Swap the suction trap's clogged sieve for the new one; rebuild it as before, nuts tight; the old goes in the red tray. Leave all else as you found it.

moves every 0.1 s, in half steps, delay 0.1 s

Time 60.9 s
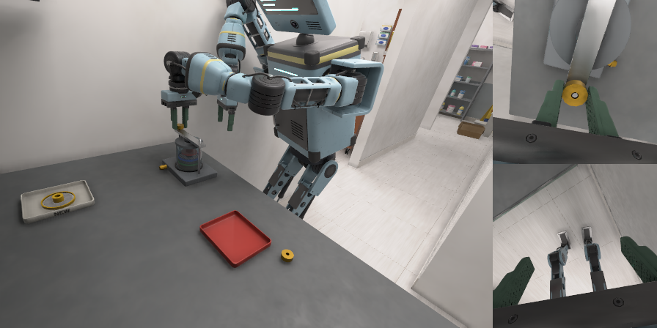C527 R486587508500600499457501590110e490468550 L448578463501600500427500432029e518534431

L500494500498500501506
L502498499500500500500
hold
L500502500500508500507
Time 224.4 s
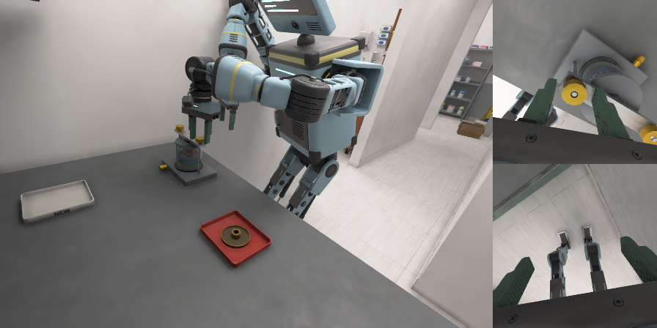C527 R487587512500600499459501591110e493468555 L470578437500600500406500534046e540529406

L500500500500472500460
L500500500500494500460
L500500500500500500472
hold
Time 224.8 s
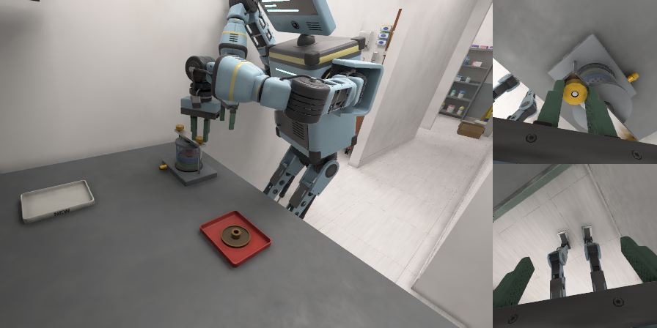C527 R487587512500600499459501591110e493468555 L470578437501600500403501522027e540530406

hold
L498500501500526500500
L498500501500572500500e502494499
L498500501500604500500
L498500501500612500500
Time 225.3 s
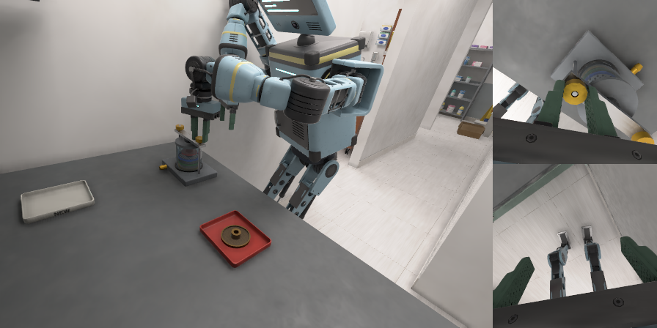C527 R487587512500600499459501591110e493468555 L470578437500600500411500546027e540529406

L498500501500612500500e502498499
L498500501500612500500
L498500501500614500500
L498500501499614498500e501496502
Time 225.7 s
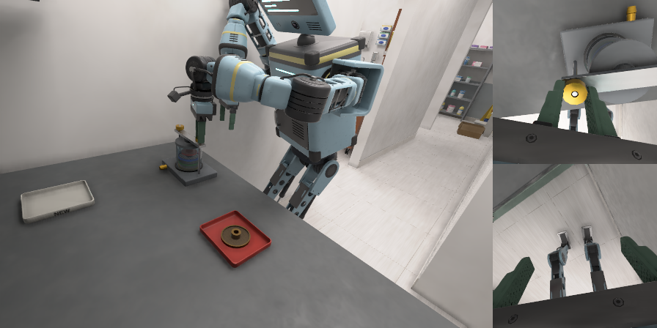C527 R487587512500600499459501591110e493468555 L470578437500600500476500597027e541529405

L498500501499614498500
L498500501499612498500
L498500501499612498500
L498500501499612498500e498496501
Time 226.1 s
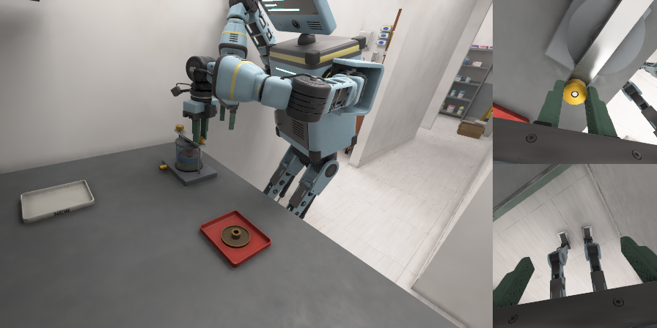C527 R487587512500600499459501591110e493468554 L470578437500600500558500581027e541529406

L498500501499612498500
L498500501499614498500
L498500501499614498500e500496500
L498500501499612498500
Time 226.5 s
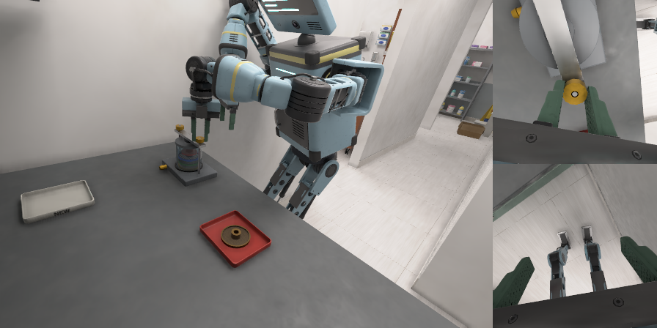C527 R487587512500600499459501591110e493468554 L470578437500600500600500509027e541529406

L498500501499612498500
L498500501499612498500e498496501
L498500501499612498500
L498500501499612498500
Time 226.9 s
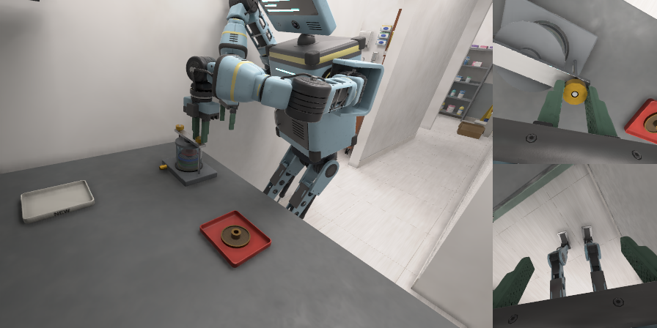C527 R488587512500600499459501591110e493468555 L470578437499600500564500424027e541528405

L498500501499612498500
L498500501499614498500e497494504
L498500501499588498500
L498500501499542498500
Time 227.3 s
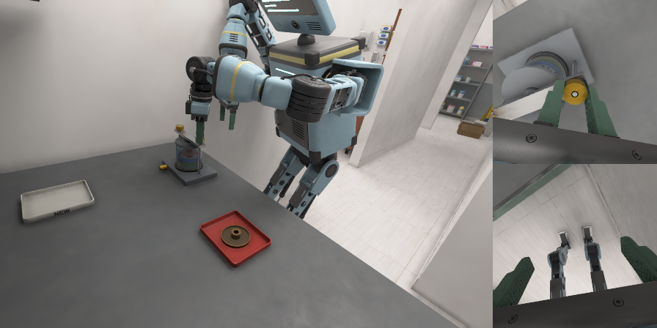C527 R488587512500600499459501591110e493468555 L470578437500600500496500400027e541528405

hold
hold
L498500501500500500510
L498500501500500500508
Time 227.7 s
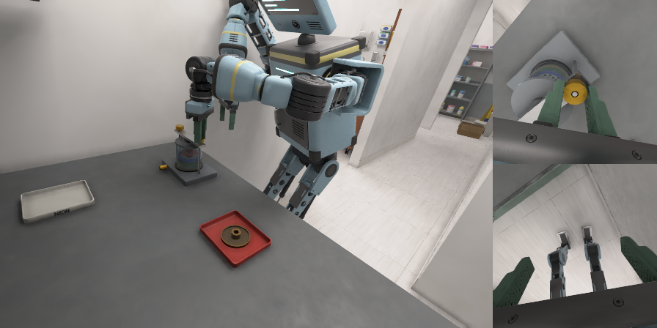C527 R487587512500600499459501591110e493468554 L470578437500600500477500403027e541528406

hold
hold
L502500499500492500511
L502500499498450501500
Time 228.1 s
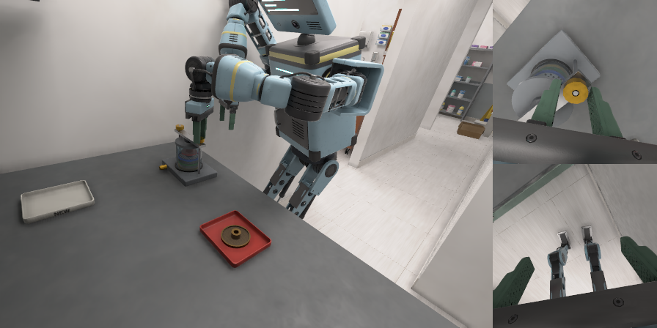C527 R487587512500600499459501591110e493468554 L470578438500600500477500403035e541528406

L500500500498406501500
L500500500500388500500e498498501
L500502500500384500500
L500500500500384500500
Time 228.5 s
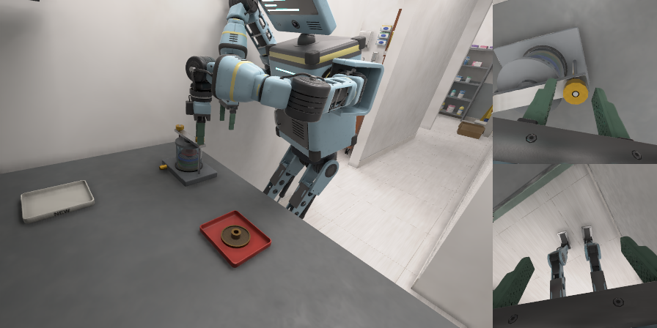C527 R487587512500600499459501591110e493468554 L470578437500600500535500406046e541528406

L500500500501384502500e499498498
L500500500501384502500
L500500500500384500500
L500498500500384500500e499498503
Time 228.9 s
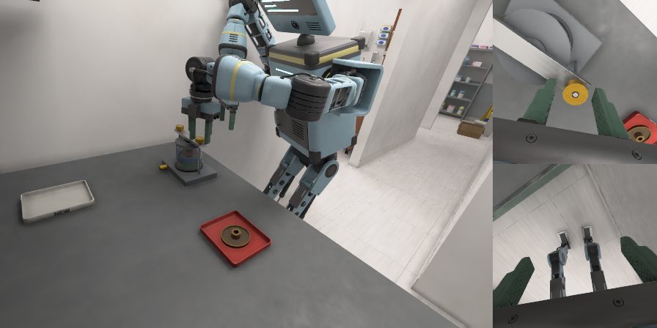C527 R487587512500600499459501591110e493468555 L470578437500600500595500468046e541529405

L500502500500384500500
L500500500500382500500
L502502499500384500500e500500500
L500498500500384500500
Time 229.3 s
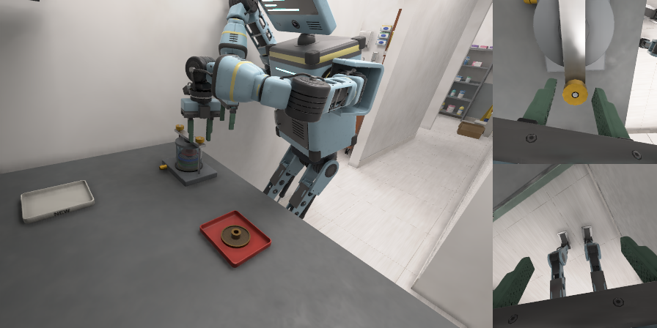C527 R487587512500600499459501591110e493468554 L470578437500600500585500553046e541529406

L500500500500384500500
L500502500500384500500e499500498
L500500500499384503500
L500498500498384501500
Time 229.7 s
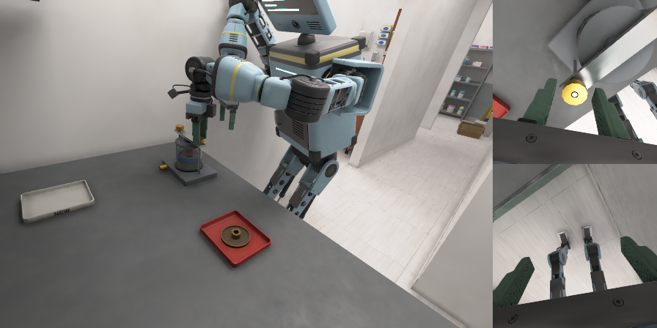C527 R487587512500600499459501591110e493468554 L470578437500600500512500599046e540529406

L500498500500384500500e501498502
L500502500501384502500
L500500500501386502500
L500502500500402500500
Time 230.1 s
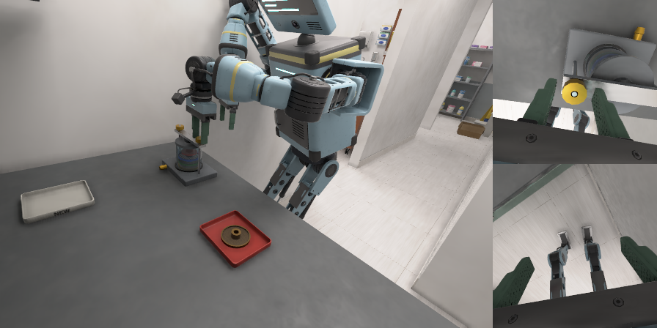C527 R487587512500600499459501591110e493468555 L470578437500600500431500572046e541529406

L500500500500424500460e500496500
L500500500500458500460
L500498500500486500464
hold
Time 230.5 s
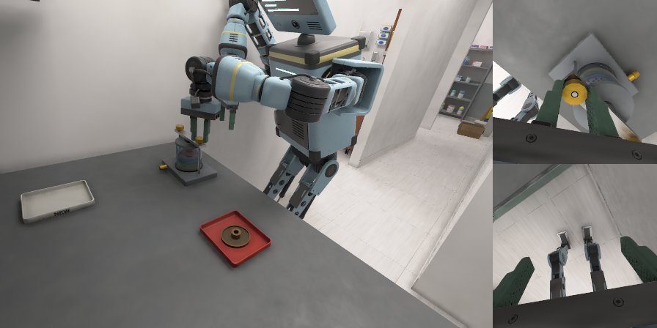C527 R487587512500600499459501591110e493468554 L470578437500600500403500523027e541529406

L498500501500508500500
L498500501500548500500
L498500501500590500500
L500500500500608500500
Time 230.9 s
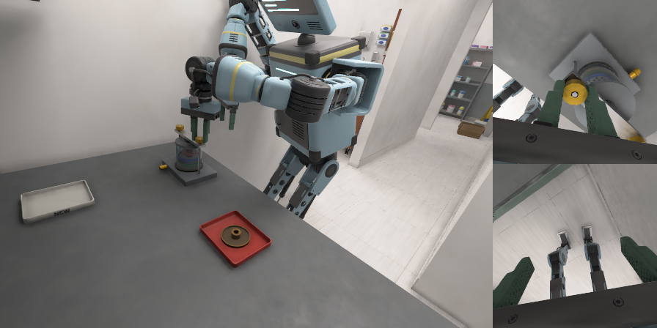C527 R487587512500600499459501591110e493468554 L470578437500600500411500546027e541529406

L500500500500612500500e499494498
L500500500500612500500
L500500500499614498500
L500500500499614498500
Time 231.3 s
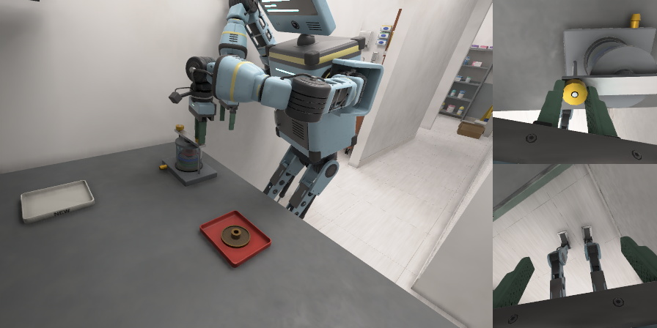C527 R487587512500600499459501591110e493468555 L470578437500600500465500594027e541529405

L500500500499614498500e499494503
L500500500499612498500
L500500500499612498500
L500500500499612498500
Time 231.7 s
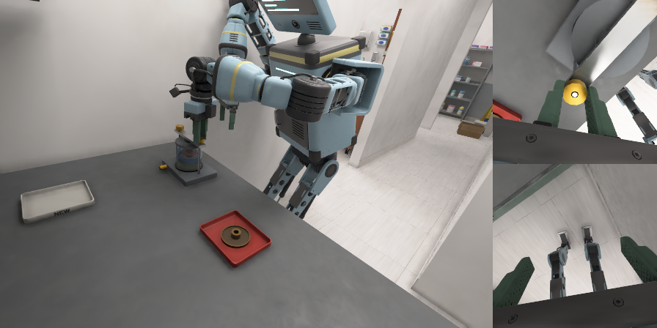C527 R487587512500600499459501591110e493468554 L470578437500600500549500587027e541529406

L500500500499612498500e498494501
L500500500499612498500
L500500500499612498500
L500500500499612498500
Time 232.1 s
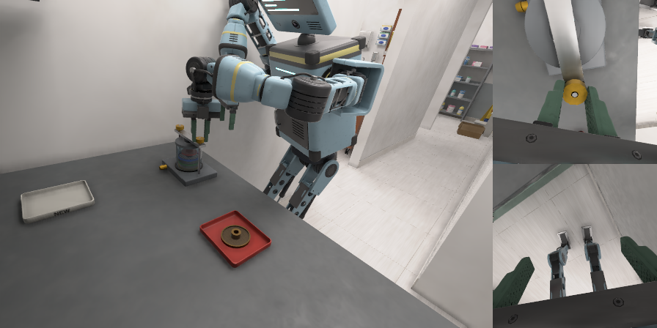C527 R487587512500600499459501591110e493468554 L470578437500600500598500520027e541529405

L500500500499612498500e498494501
L500500500499612498500
L500500500499612498500
L498500501497612499500
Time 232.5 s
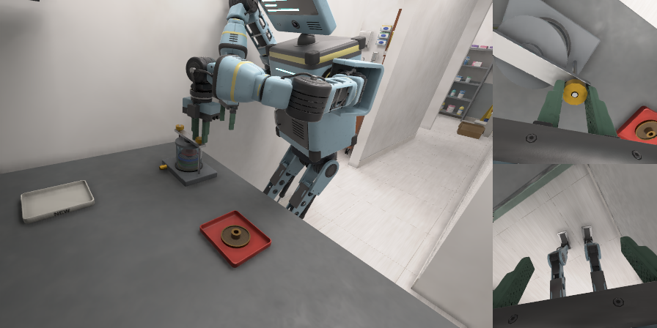C527 R487587512500600499459501591110e493468554 L471578437500600501579501439027e541528405

L498500501497612499500e496494502
L498500501497612499500
L498500501497606499500
L498500501499566498500
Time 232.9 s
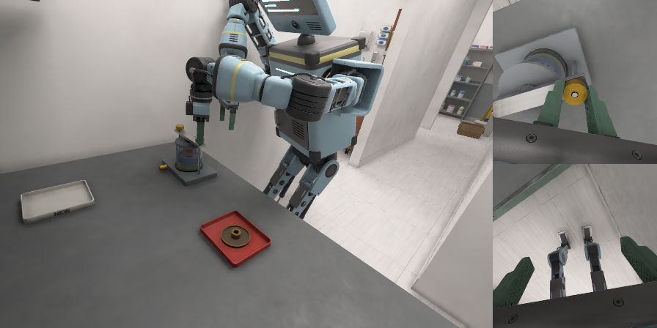C527 R487587512500600499459501591110e493468555 L471578437500600500496500400027e541529405

hold
L498500501498504501500
hold
hold
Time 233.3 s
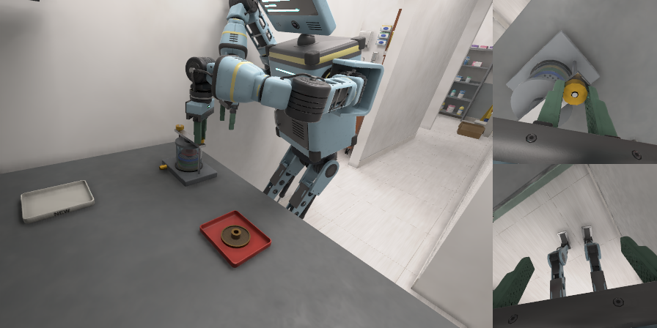C527 R487587512500600499459501591110e493468555 L471578437500600500477500403027e541529405

L498500501500498500510
L498500501500498500508
hold
L500500500498500501500
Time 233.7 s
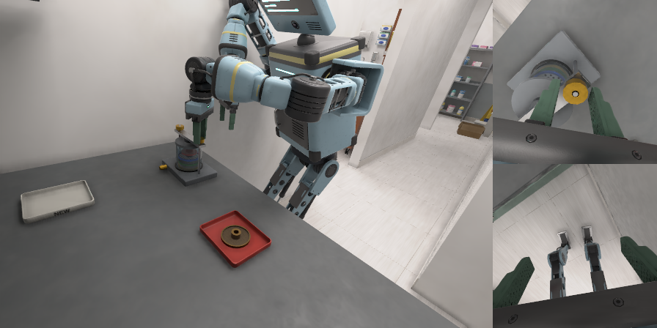C527 R487587512500600499459501591110e493468555 L470578438500600501477501403037e540529406

L502500499498492501509
L502500499500450500500e500494500
L499500498500406500500
L497498499500386500500
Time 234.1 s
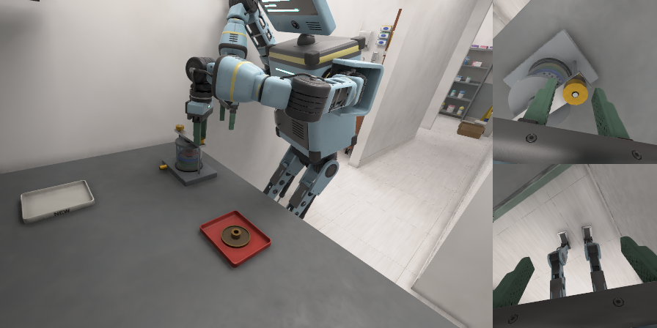C527 R487587512500600499459501591110e493468555 L471578437500600500493500400046e541528405

L500502500500384500500e500500500
L500500500498384501500
L500498500498382501500
L501500502501384502500
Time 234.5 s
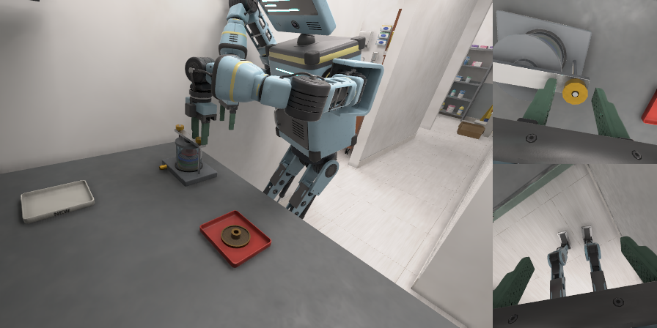C527 R487587512500600499459501591110e493468555 L470578437500600500572499430046e540528406

L500502500501384502500e502498499
L500500500500384500500
L500498500500384500500
L500502500500384500500e500500500
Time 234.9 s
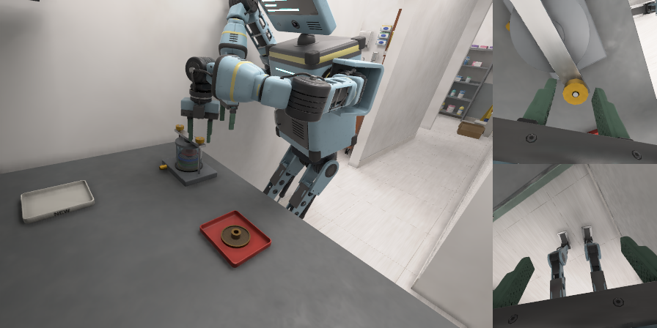C527 R487587512500600499459501591110e493468554 L470578437500600500597500522046e541529406

L500500500500384500500
L500498500500384500500
L500500500500382500500e502500499
L500502500498382501500
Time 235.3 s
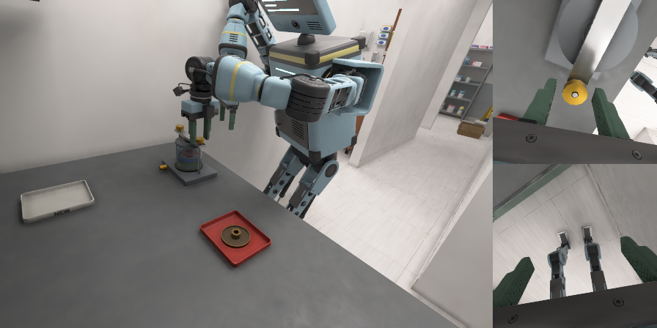C527 R487587512500600499459501591110e493468554 L470578437500600500554500584046e540529406

L500500500498386501500
L500500500501386502500e502500499
L500500500501388502500
L500500500500410500500
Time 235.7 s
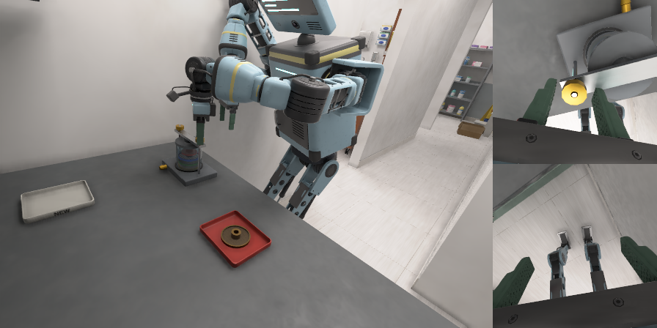C527 R487587512500600499459501591110e493468554 L470578437500600500469500595046e541529406

L500502500500440500460
L500500500500468500460
L500498500500490500460
L500498500501500502471
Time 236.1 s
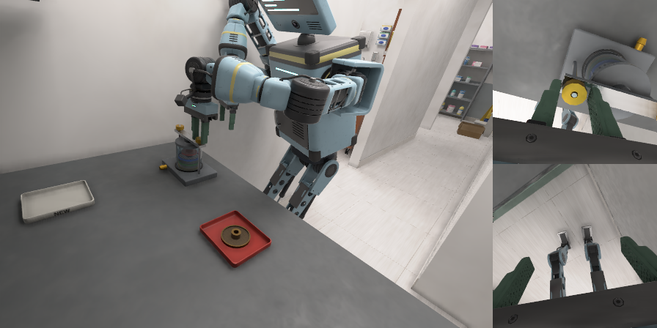C527 R487587512500600499459501591110e493468554 L470578437501600500427501569029e540530406

L500500500500508500500
L500500500500546500500e499494498
L500500500500588500500
L500500500500606500500
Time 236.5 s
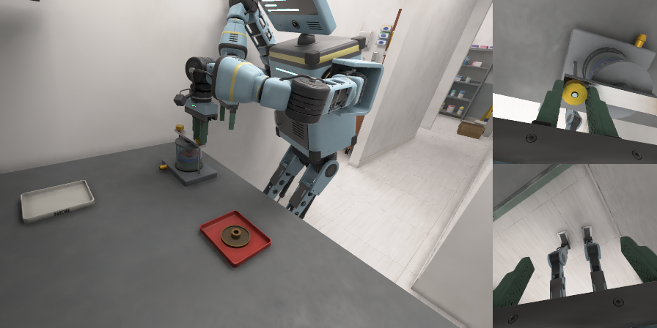C527 R487587512500600499459501591110e493468555 L470578437500600500438500578029e541529406

L500500500500610500500e500496500
L500500500500610500500
L500500500499610498500
L500500500499610498500
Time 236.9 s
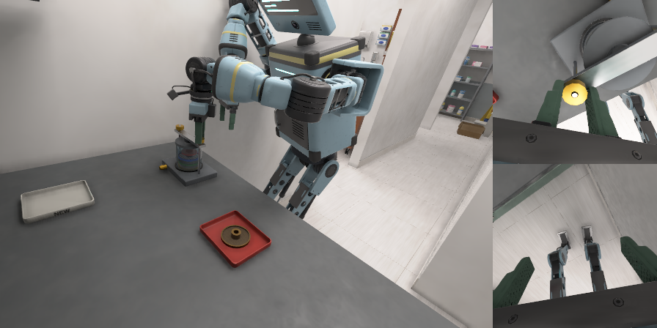C527 R487587512500600499459501591110e493468555 L470578437500600500515500599029e541529405

L500500500499610498500e500494500
L500500500500610500500
L500500500500608500500
L500500500499608498500
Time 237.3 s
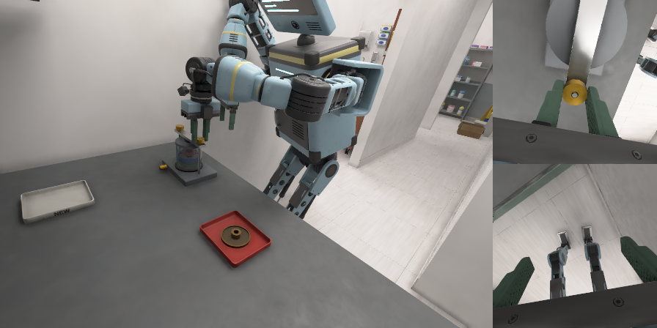C527 R487587512500600499459501591110e493468555 L470578437500600500584500554029e541529405

L500500500499610498500e499494503
L499500498499612498500
L499500498501610497500
L499500498501610497500
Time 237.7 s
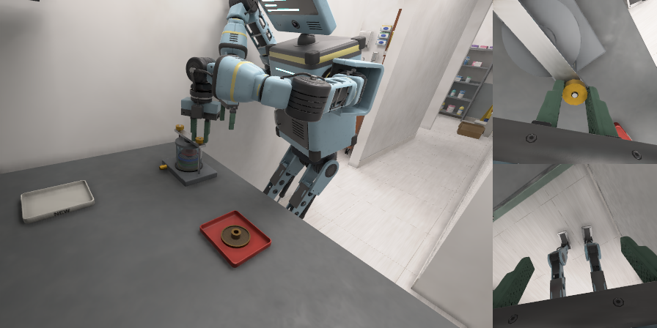C527 R487587512500600499459501591110e493468554 L471578437500600500593500464029e541529406

L499500498500610500500e499496498
L499500498500610500500
L497500499500610500500
L497500499500610500500e499496503
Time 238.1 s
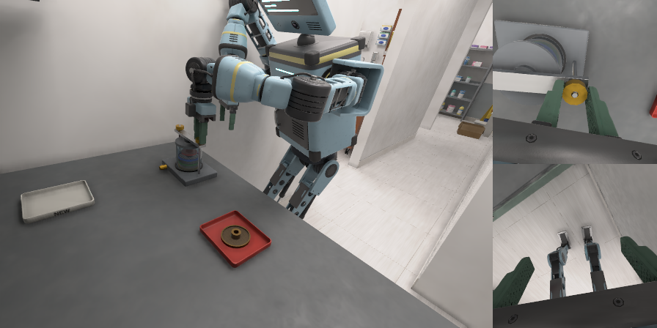C527 R487587512500600499459501591110e493468555 L471578437500600500546500411029e541529405

L498500501500602500500
L498500501500564500500
L498500501500524500500
hold
